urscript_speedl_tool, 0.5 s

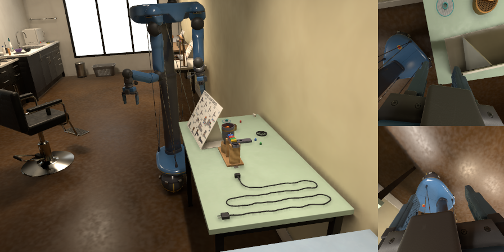R -477 697 2101, 0 100 0, -96 0 28, 94. L 77 643 2121, 14 99 -5, -19 -2 -98, 48. Base. Camera 886, -2 40 92, 100 5 0

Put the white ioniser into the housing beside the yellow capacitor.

speedl(in_tool([0.000, 0.000, 0.000, 0.00, 0.00, 0.00]), a=5) # right
rq_move(0) # right
speedl(in_tool([0.000, 0.000, 0.000, 0.00, 0.00, 0.00]), a=5) # left
rq_move(124) # left
set_base([0.014, 0.013, 0.000])
